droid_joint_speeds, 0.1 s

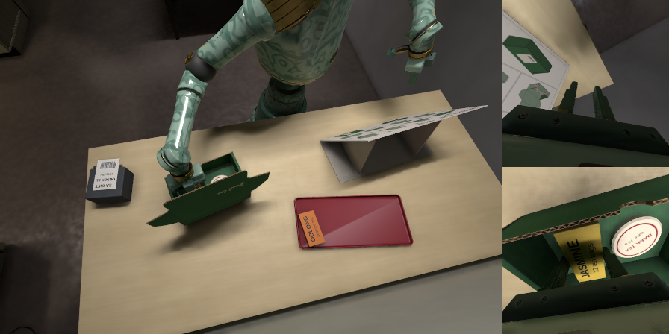R joints -41 16 66 88 80 -83 -11, -3 -643 41, 23 -13 -96, 53 85 1, 60. L joints 52 34 -74 115 73 -126 117, 436 169 166, 40 22 -89, -7 97 21, 30. Torso joints 418. Base. Camera 279 -735 853, -20 33 -92, 83 56 2

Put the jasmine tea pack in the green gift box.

[0.08, 0.01, -0.05, -0.16, -0.07, 0.12, -0.13, 0.47, 0.00, -0.01, 0.00, -0.01, 0.00, 0.00, 0.00, 0.73, 0.000, 0.000, 0.000, 0.00]
